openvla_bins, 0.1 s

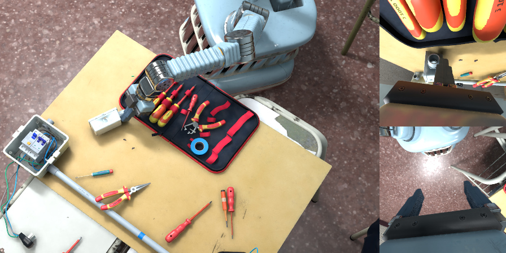R -43 -613 1945, -1 38 92, 26 90 -37, 94. L -211 -31 1851, -53 57 63, 47 82 -33, 0. Camera 2510, 1 -38 -92

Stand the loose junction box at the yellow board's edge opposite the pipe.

128 128 128 128 128 128 255 123 130 127 127 128 129 0
